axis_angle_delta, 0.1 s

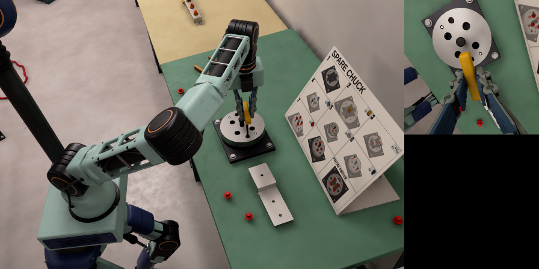R 501 206 178, 0 1 -100, 100 1 0, 17. Base. Camera 416 -611 1015, -5 66 -75, 99 -6 -12

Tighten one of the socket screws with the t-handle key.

position: 0.0 0.1 0.0; rotation: 0.00 -0.01 -1.00 25.3; gripper: 0.0
base: 0.0 0.0 0.0
